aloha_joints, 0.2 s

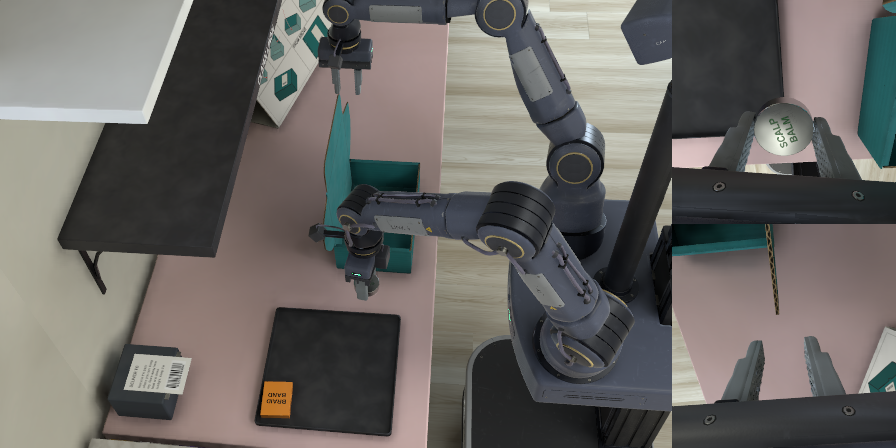R joints 9 30 2 61 -21 86 -95, 543 -362 217, 1 1 -100, 100 -2 1, 34. L joints -30 33 -12 94 -15 61 19, 465 85 122, 1 0 -100, -16 -99 -1, 49. Torso joints 485. Base. Camera 328 942 1412, 13 -61 -78, -99 -12 -7
[-0.529, 0.573, -0.205, 1.639, -0.258, 1.067, 0.331, 0.44, 0.163, 0.532, 0.039, 1.056, -0.358, 1.498, -1.666, 0.31, 0.485, 0.000, 0.000, 0.000]

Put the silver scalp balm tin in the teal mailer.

[-0.654, 0.660, -0.194, 1.576, -0.215, 1.090, 0.555, 0.41, 0.163, 0.532, 0.039, 1.056, -0.358, 1.498, -1.666, 0.31, 0.485, 0.000, 0.000, 0.000]
